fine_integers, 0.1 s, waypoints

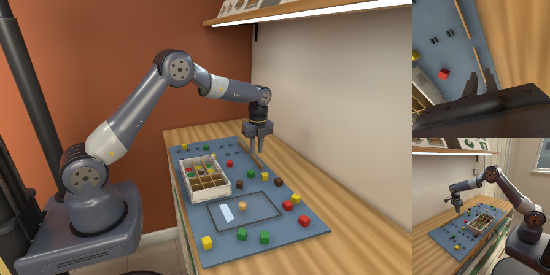R 642 125 70, 0 0 -100, 100 -6 0, 20. Base. Camera 250 -600 509, 23 88 -42, 96 -27 -5
64205,12486,6968,-22912,-21484,38,1969,0,0,0

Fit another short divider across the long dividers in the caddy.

64178,12560,4771,-22912,-21483,39,1892,3,-3,-5
